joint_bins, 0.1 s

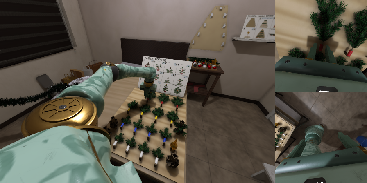R joints 129 58 -81 127 -107 135 -156, 338 -235 367, 0 0 -100, 0 -100 0, 110. L joints 90 63 -99 61 120 -85 58, 516 550 53, 0 -1 -100, 60 -80 1, 28. Torso joints 282. Base. Head 59 36. Camera 135 75 553, 42 69 -59, 85 -52 0

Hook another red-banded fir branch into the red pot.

128 128 128 128 128 128 128 255 126 127 128 126 128 130 127 67 128 128 128 128 128 128
